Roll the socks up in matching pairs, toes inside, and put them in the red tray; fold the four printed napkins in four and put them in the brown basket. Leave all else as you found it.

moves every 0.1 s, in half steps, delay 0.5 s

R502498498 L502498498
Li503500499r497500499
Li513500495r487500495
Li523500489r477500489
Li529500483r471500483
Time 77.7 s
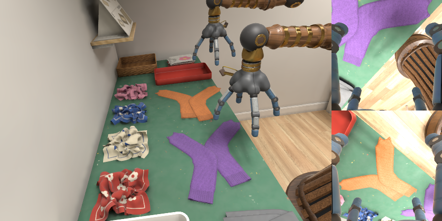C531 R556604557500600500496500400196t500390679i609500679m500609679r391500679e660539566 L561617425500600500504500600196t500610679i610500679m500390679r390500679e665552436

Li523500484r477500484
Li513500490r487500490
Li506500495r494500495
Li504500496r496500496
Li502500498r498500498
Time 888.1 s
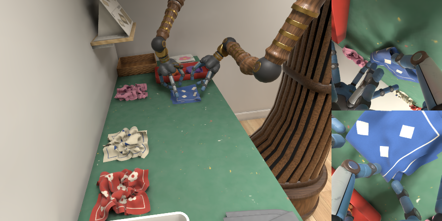C531 R498646566525596513403525495039t500471679i646500658m500529679r355500659e531516625 L533643570429571498571570509029t500525680i646500657m500477679r354500657e595593468

R506478502496492504500 L517466413499498482500e489486425
R508478503496492504500 L518464409497498482500e499490426
R506478504494492504500 L518464409497498482500e503486426
R504478504494492504500 L518466409497498482500e505484426
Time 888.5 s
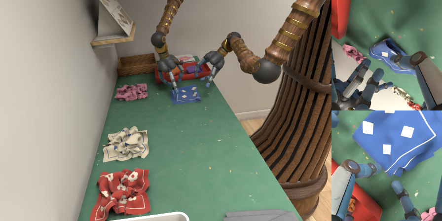C531 R497641566523597512403524492039t500471679i646500658m500529679r355500659e531512627 L538636561433574499574567508026t500523679i646500657m500477679r354500657e589591458

R504476504496490504500 L518466407497498480500e505480426
R506478502496490504500 L518466407499498480500e509480425
R504478500494492504500 L518464407499498482500e513478425
R504478502494492504500 L518464407497500482500
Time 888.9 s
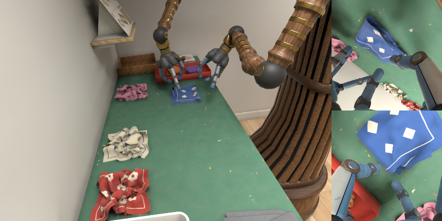C531 R498636567519598510403520485039t500471679i646500658m500529679r355500659e532508632 L542629542443582500582557508026t500523679i646500657m500477679r354500657e589588440

R506476504496492504500 L520464409497500480500
R506478502496492504500 L518464409497498480500
R504478502494492504500 L518466407499498482500
R504478504494492504500 L518466407499500482500
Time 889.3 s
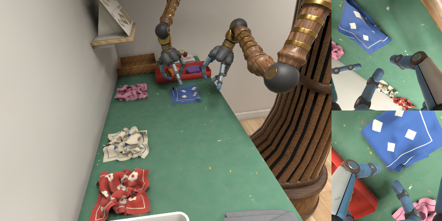C531 R499632568514599507404516477039t500471679i646500658m500529679r355500659e534504636 L546622522454589499588546508026t500523679i646500657m500477679r354500657e591583422

R506478504496488504500 L519468413497500482500e528468438
R508486505496478504500 L513480445497498488500e514480465
R510496507496468502500
R511500509498464500500e500490502 L500498498
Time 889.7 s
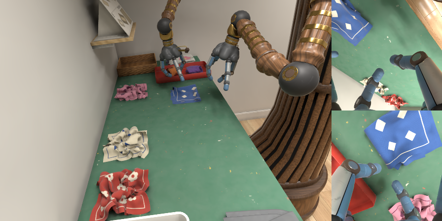C531 R499627568511599505405512471039t500471679i646500658m500529679r355500659e536500641 L550614502466594499594534508026t500523679i646500657m500477679r354500657e597577406

R511500509498464500500
R512498507498462502500
R512498507498462502500
R512498507498464502500
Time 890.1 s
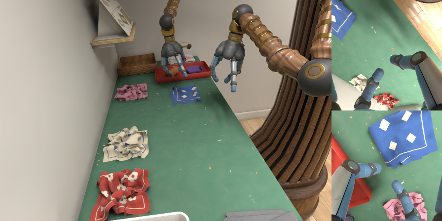C531 R500624569507600503411508455039t500471679i646500658m500529679r355500659e538498644 L553610490474596498596526508026t500523679i646500657m500477679r354500657e601572397

R513498509498464502500e500490500
R511498509498462500500
R510498507498462500500
R512500507498464502500
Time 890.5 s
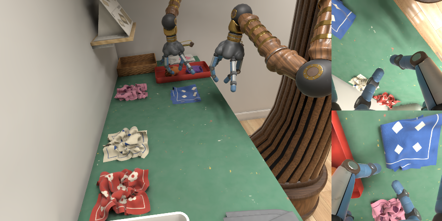C531 R502625571505600503428506431039t500471679i646500658m500529679r355500659e539496646 L553610490474597498596526508026t500523679i646500657m500477679r354500657e601573397

R513498509498464502500
R513498509498464502500e502488504
R510498507498464502500
R510498507498462500500
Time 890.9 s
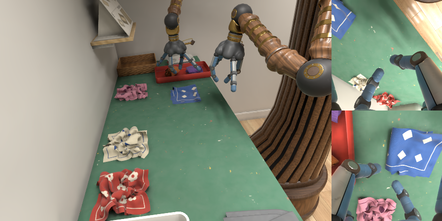C531 R504625573504600503451504413039t500471679i646500658m500529679r355500659e540493647 L553610490474597498596526508026t500523679i646500657m500477679r354500657e601573397

R512498507498462500500
R512498507496464502500
R511498509498466502500e504492506
R508498505500480500500e498494496
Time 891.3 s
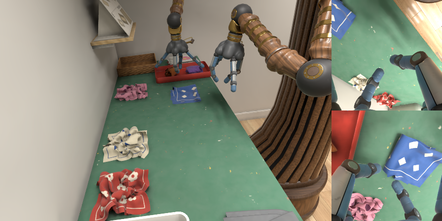C531 R506625575501600502477502403039t500471679i646500658m500529679r355500659e541491649 L553610490474597498596526508026t500523679i646500657m500477679r354500657e601573397

R504498500500494500500e498496498
hold
hold
hold
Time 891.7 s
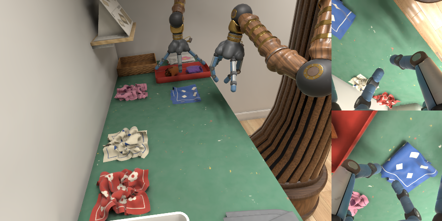C531 R509624577500600501505501400039t500471679i646500658m500529679r355500659e542489651 L553610490474597498596526508026t500523679i646500657m500477679r354500657e601573397

hold
R504518470
R506538441
R506546432500500500500e467550448
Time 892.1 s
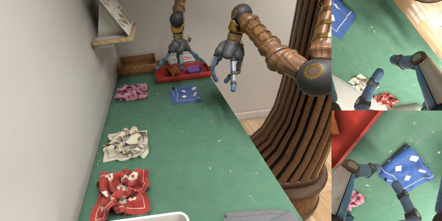C531 R509624577500600500508500400039t500471679i646500658m500529679r355500659e542488651 L553610490474597498596526508026t500523679i646500657m500477679r354500657e601572397

R504544434e468548444
R508542433e473548446
R508540439e477542449
R506524464
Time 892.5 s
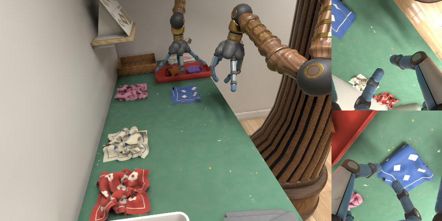C531 R509629571500600500508500400039t500471679i646500658m500529679r355500659e539493647 L553610490474597498596526508026t500523679i646500657m500477679r354500657e601572397

hold
hold
hold
hold
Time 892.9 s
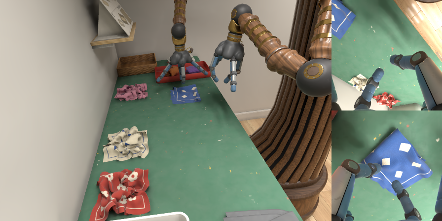C531 R510639557500600500508500400039t500471679i646500658m500529679r355500659e533503635 L553610490474597498596526508026t500523679i646500657m500477679r354500657e601572397

hold
hold
hold
hold
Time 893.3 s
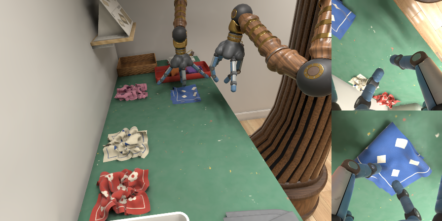C531 R510639555500600500508500400039t500471679i646500658m500529679r355500659e532504634 L553610490474597498596526508026t500523679i646500657m500477679r354500657e601572397

Ri504500496r495500496
Ri491500508r507500506
Ri488500510r512500510
Ri488500510
Ri487500509r513500509
Ri487500509r513500509
Ri487500508r513500508
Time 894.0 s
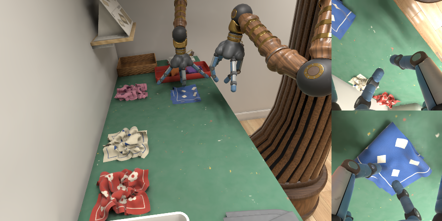C531 R510639555500600500508500400039t500471679i646500658m500529679r355500658e532504634 L553610490474597498596526508026t500523679i646500657m500477679r354500657e601572397

Ri486500508r514500508
Ri490500505r506500503
Ri492500504r497500499
Ri494500502r494500497
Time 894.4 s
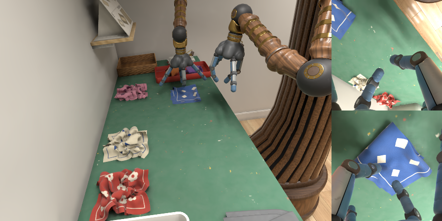C531 R510639555500600500508500400039t500471679i629500671m500529679r371500671e532504634 L553610490474597498596526508026t500523679i646500657m500477679r354500657e601572397

Ri494500502
Ri495500502r502500501
Ri494500502r502500501
Ri494500502
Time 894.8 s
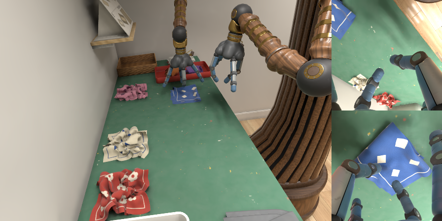C531 R510639555500600500508500400039t500471679i615500679m500529679r385500679e532504634 L553610490474597498596526508026t500523679i646500657m500477679r354500657e601572397

Ri496500501r502500501
Ri496500501
Ri496500501
Ri496500501
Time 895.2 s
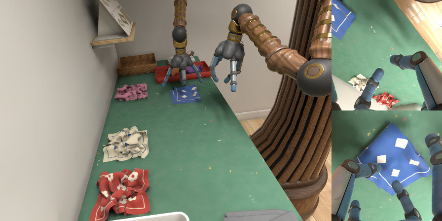C531 R510639555500600500508500400039t500471679i608500681m500529679r382500678e532504634 L553610490474597498596526508026t500523679i646500657m500477679r354500657e601572397

Ri496500500
Ri497500500
Ri497500500
Ri495500500
Ri495500500
Ri495500500
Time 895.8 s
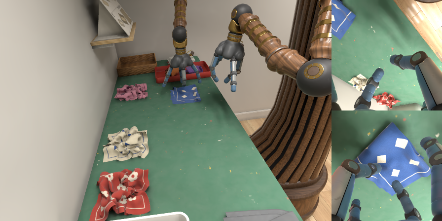C531 R510639555500600500508500400039t500471679i599500683m500529679r384500679e532504634 L553610490474597498596526508026t500523679i646500657m500477679r354500657e601572397

Ri494500500
Ri494500500
Ri494500500
Ri494500500
Ri494500500
Ri495500499
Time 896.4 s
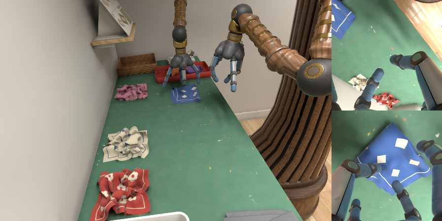C531 R510639555500600500508500400039t500471679i591500683m500529679r384500679e532504634 L553610490474597498596526508026t500523679i646500657m500477679r354500657e601572397

Ri495500499
Ri496500499
Ri495500499
Ri495500499
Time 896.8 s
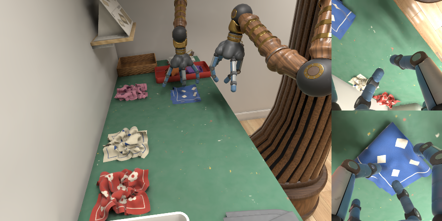C531 R510639555500600500508500400039t500471679i584500683m500529679r384500679e532504634 L553610490474597498596526508026t500523679i646500657m500477679r354500657e601572397

Ri495500499
Ri495500499
Ri495500499
Ri496500498
Ri496500498
hold
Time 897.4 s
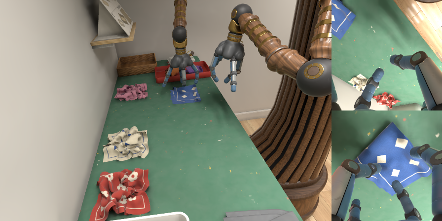C531 R510639555500600500508500400039t500470679i575500681m500529679r384500679e532504634 L553610490474597498596526508026t500523679i646500657m500477679r354500657e601572397

hold
hold
hold
hold
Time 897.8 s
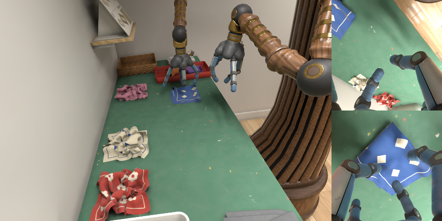C531 R510639555500600500508500400039t500470679i567500679m500529679r384500679e532504634 L553610490474597498596526508026t500523679i646500657m500477679r354500657e601572397

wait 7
R502518500r502500500
R502536500
R502526500r503500501
Rr507500503
R502498500r508500503
hold
Rr494500496
Rr504500501
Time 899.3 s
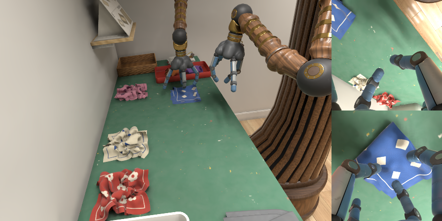C531 R510644555500600500508500400039t500470679i567500679m500529679r387500679e533508633 L553610490474597498596526508026t500523679i646500657m500477679r354500657e601572397

Rr506500501
Rr510500503
Rr507500502
Rr507500501
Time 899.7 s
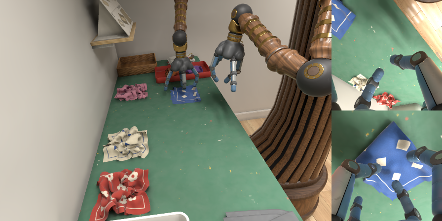C531 R510645556500600500508500400039t500471679i567500679m500529679r394500682e533508633 L553610490474597498596526508026t500523679i646500657m500477679r354500657e601572397

hold
Rr505500500
Rr505500500
Rr506500500
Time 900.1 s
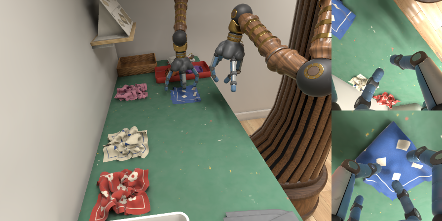C531 R510645555500600500508500400039t500471679i567500679m500529679r399500683e533508633 L553610490474597498596526508026t500523679i646500657m500477679r354500657e601572397

Rr506500500
Rr506500500
Rr506500500
Rr506500499
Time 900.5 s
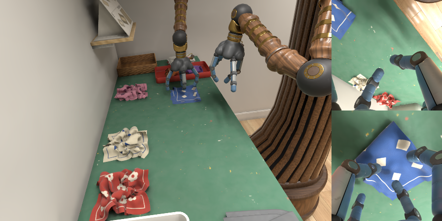C531 R510645555500600500508500400039t500471679i567500679m500529679r407500684e533508633 L553610490474597498596526508026t500523679i646500657m500477679r354500657e601572397

R502504500r505500499
R502508500r505500499e506524504
R502510500r505500499e513534511
R502508502r506500499e513532511
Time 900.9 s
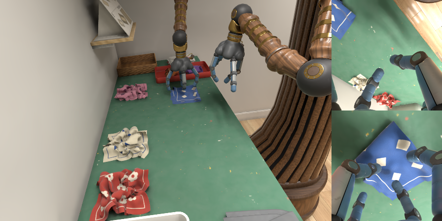C531 R510645555500600500508500400039t500471679i567500679m500529679r415500683e533508633 L553610490474597498596526508026t500523679i646500657m500477679r354500657e601572397

R504510502r505500499
R502510500r505500498
R502510500r505500498
R502508500r505500498
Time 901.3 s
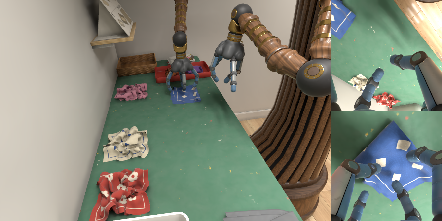C531 R510646555500600500508500400039t500471679i567500679m500529679r422500682e534512634 L553610490474597498596526508026t500523679i646500657m500477679r354500657e601572397

R502508500r504500499
R502508500
hold
R502500500
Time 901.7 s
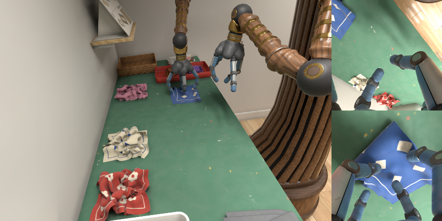C531 R510649556500600500508500400039t500471679i567500679m500529679r429500680e535515635 L553610490474597498596526508026t500523679i646500657m500477679r354500657e601572397

hold
hold
hold
R502504500
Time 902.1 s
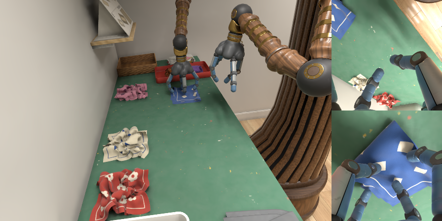C531 R510651555500600500508500400039t500471679i567500679m500529679r432500679e535517634 L553610490474597498596526508026t500523679i646500657m500477679r354500657e601572397

R504510500
R504512500
R504510502
R504510502
R504510500
R504506500
hold
